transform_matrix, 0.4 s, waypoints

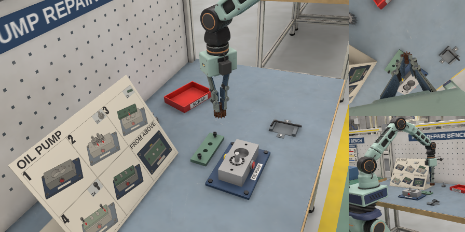R 558 -171 127, -1 1 -100, -60 -80 0, 13. Base. Camera 194 620 702, 47 -68 -57, -86 -50 -11
matrix: 0.800 -0.600 -0.008 0.558 -0.600 -0.800 0.005 -0.171 -0.009 0.000 -1.000 0.127; gripper: 0.013
base: 0.000 0.000 0.000

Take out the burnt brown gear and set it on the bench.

matrix: 0.873 -0.487 0.003 0.596 -0.487 -0.873 -0.008 -0.208 0.006 0.005 -1.000 0.074; gripper: 0.000
